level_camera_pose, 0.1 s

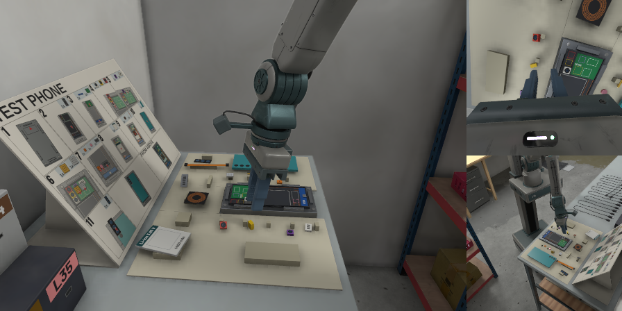R 38 341 508, -17 98 -4, -24 0 97, 23. Camera 390, 0 44 90, 100 1 0
R510585377483598496476500597023

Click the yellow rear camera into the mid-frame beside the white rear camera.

R510587373477597492464499593023
